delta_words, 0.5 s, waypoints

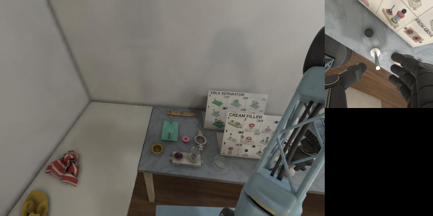R 669 769 363, 10 99 5, 89 -11 44, 56, tips 0 -41 176, 30 37 178, 0 38 178, -30 37 178. Base. Camera 1736, 0 68 73, 100 0 0

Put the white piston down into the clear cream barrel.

R right 1 down 18 near 1 tipaway 0 close 25t500513499i500490499m500489499r500490499
